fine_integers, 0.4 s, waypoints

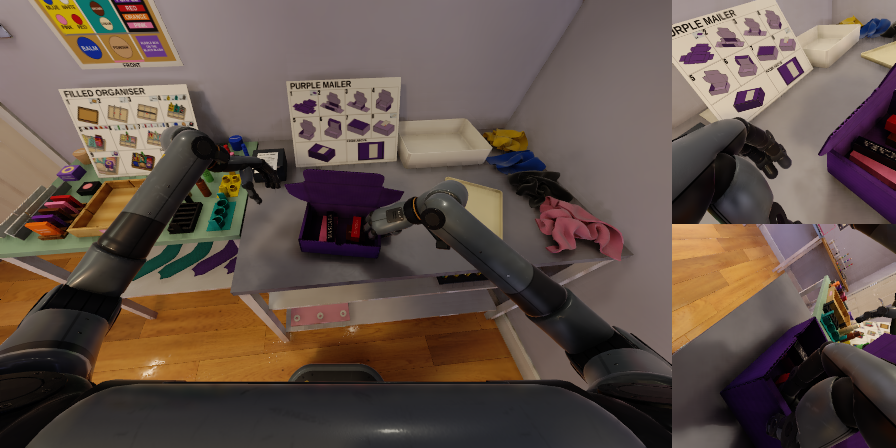R 491 -123 62, 34 3 -94, -7 100 1, 2, tips 19 37 123, 24 57 125, 6 55 123, -13 53 119. L 589 200 137, -24 -33 -91, -89 45 7, 57, tips 17 -10 124, 27 -83 125, 6 -83 124, -16 -83 121. Base. Head 0 53. Camera 123 0 591, 61 0 -79, 0 -100 0
49123,-12254,6185,-947,27914,307,248,1944,3716,12275,2442,5730,12452,560,5498,12331,-1317,5328,11897,58913,20014,13669,14576,-23235,2167,5685,1659,-983,12389,2685,-8310,12482,560,-8326,12447,-1585,-8340,12099,0,0,0,3,9193

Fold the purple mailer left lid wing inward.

49138,-12374,5565,-939,28013,263,0,1944,7115,10476,2330,3796,11616,560,4043,11491,-1327,5247,11828,58983,16470,12957,14429,-23362,2146,5662,1674,-1030,12391,2680,-8296,12480,560,-8290,12446,-1584,-8324,12099,1,-2,-3,1,9193
